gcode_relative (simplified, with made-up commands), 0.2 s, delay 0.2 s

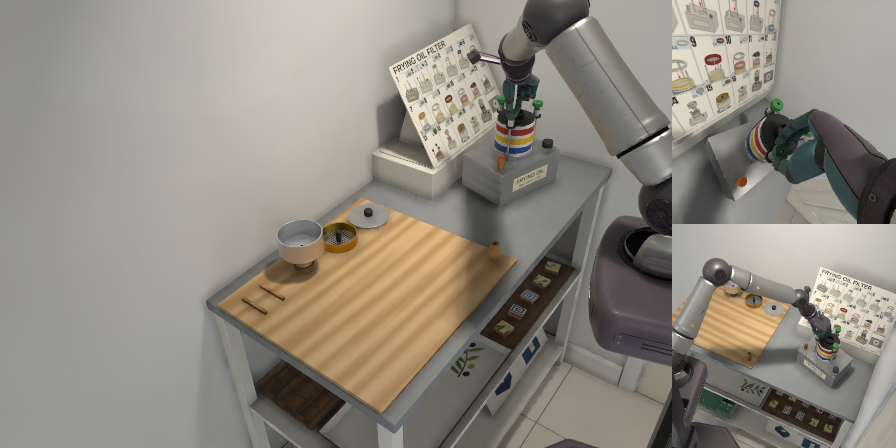R 408 -535 1111, 0 0 -100, -1 -100 0, 16, tips 16 31 124, 24 61 125, 5 63 125, -10 43 56, -22 42 51. Base. Camera 198 854 1769, 39 -71 -59, -90 -42 -8

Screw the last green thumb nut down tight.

G91 G1 X0.9 Y-0.1 Z0.1 A0.0 B-0.1 C-3.4 S1.6
M100 (thumb) -0.3 -1.7 1.1
